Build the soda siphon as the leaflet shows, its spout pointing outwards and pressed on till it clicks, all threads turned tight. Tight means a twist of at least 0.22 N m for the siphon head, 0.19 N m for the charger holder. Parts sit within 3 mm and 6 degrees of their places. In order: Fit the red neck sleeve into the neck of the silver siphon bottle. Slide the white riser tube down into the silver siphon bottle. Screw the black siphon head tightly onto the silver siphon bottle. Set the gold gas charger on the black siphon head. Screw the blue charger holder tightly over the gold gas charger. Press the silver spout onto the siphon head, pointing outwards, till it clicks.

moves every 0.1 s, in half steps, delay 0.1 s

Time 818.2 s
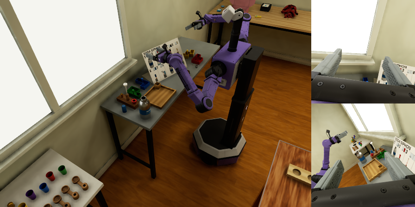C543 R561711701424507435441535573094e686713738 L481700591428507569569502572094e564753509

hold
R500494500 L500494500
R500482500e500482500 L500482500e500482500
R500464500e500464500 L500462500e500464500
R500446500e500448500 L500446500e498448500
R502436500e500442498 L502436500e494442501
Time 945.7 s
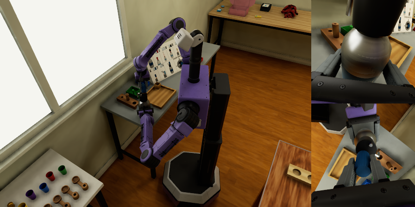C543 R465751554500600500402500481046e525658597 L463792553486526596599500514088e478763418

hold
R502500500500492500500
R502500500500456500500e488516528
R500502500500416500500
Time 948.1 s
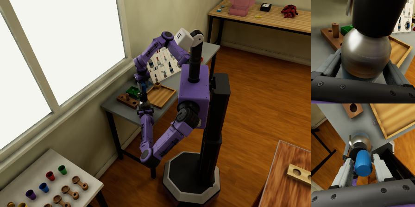C543 R465751554500600500567500574047e507697626 L463792553486526596599500514088e478763418

R500500500498372500500
R502502500500372500500
R502502500500372502500e488540504
R502500500500380500500
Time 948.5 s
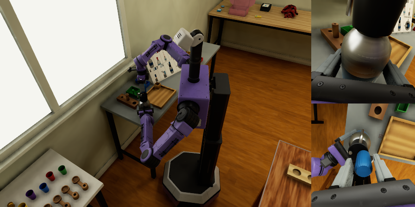C543 R465751554501600500506500600047e506702627 L463792553486526596599500514088e479763418

R500500502500416500500
R500500500500456500500
R500500500
R500500500500496500479
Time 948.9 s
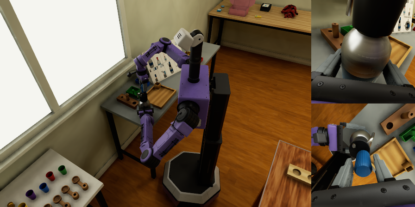C543 R465751554500600500453500588047e504707627 L463792553486526596599500514088e478763418

R500500500500500500500
hold
hold
R500500500500508500500
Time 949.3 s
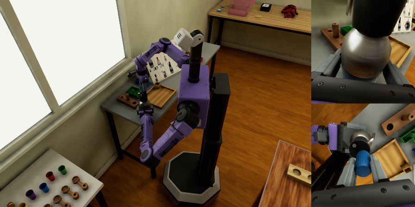C543 R465751554500600500451500587033e504707627 L463792553486526596599500514088e478763418

R500500500500544500492e502492500
R500500500500584500500
R500500500500614500500
R500500500500624500500e512464496
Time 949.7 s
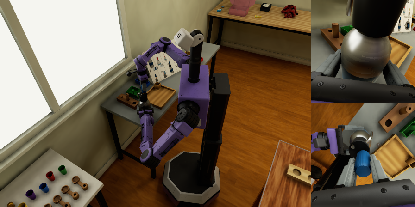C543 R465751554500600500471500596033e505705627 L463792553486526596599500514088e478763418

R500500500500628500500
R500500500500628500500
R500500498500628500500e514464496
R500500498500628500500
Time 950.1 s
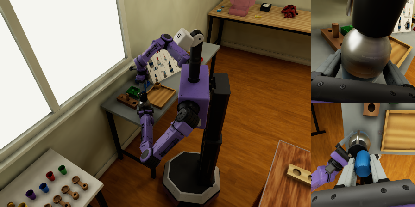C543 R465751554500600500545500589033e507699626 L463792553486526596599500514088e478763418

R500500498500628500500
R500500500500630500500e515462490
R500500500500630500500
R500500500500628500500
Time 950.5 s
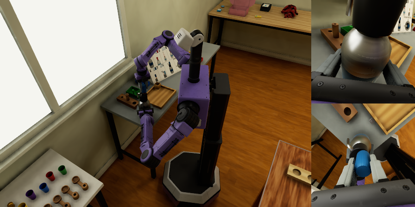C543 R465751554500600500597500523033e510690624 L463792553486526596599500514088e478763418

R500500498500628500500e514460486
R500500498500628500500
R500500498500628500500
R500500500498628500500e519456479
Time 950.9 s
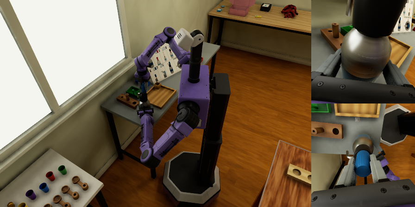C543 R465751554500600500590500457033e512685622 L463792553486526596599500514088e479763418

R500500500498628500500
R498500500500630500500e517458474
R498500498500630500500
R498500498500628500500
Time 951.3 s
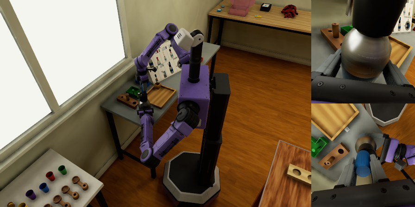C543 R465751554500600501525501403033e516675616 L463792553486526596599500514088e478763418

R500500498500628500500e521452461
R500500500500628500500
R500500500500628500500
R498500500498628500500e525452446
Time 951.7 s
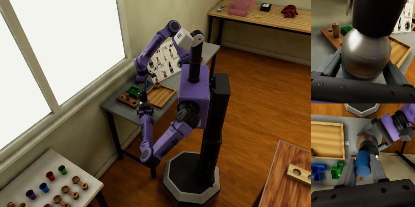C543 R465751554500600501459501409033e519668611 L463792553486526596599500514088e478763418

R500500500500628500500
R498500500500622500500e523460443
R498500500500586500500
hold
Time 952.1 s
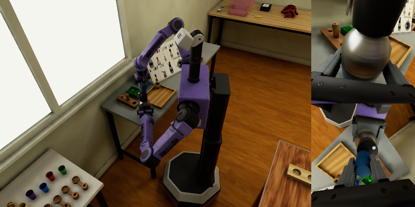C543 R465751554501600500407501462033e524660601 L463792553486526596599500514088e478763418

R500500500500514500500
hold
R500500500
R500500500500500500514
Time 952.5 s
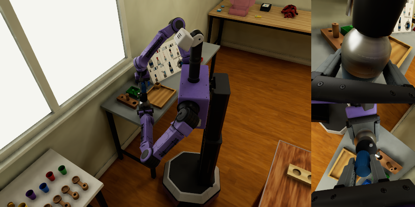C543 R465751554501600500402501481033e525658598 L463792553486526596599500514088e478763418

hold
hold
R500500500
R500500500500492500500
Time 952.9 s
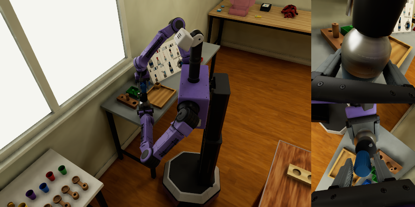C543 R465751554501600500402501481047e525658598 L463792553486526596599500514088e478763418

R500500500500456500500
R500500500500416502500e484530545
R500500500500386502500
R500500502500376500500e474548562
